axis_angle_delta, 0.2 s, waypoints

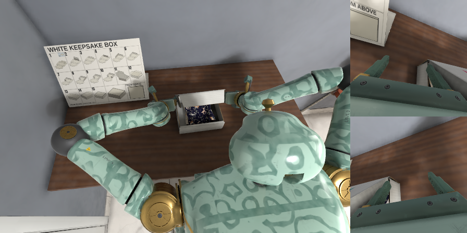R 601 -110 70, 75 11 -65, 3 -99 -14, 97. L 599 203 69, 74 -12 -66, -4 -99 14, 97. Base. Camera 108 195 764, 50 -4 -87, -13 -99 -2

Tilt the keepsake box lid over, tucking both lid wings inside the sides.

right position: -0.1 0.4 -0.4; rotation: -0.07 -0.94 0.32 3.5; gripper: 9.8
left position: -0.1 -0.2 -0.1; rotation: 0.24 -0.89 -0.38 3.0; gripper: 9.8
base: 0.0 0.1 0.0
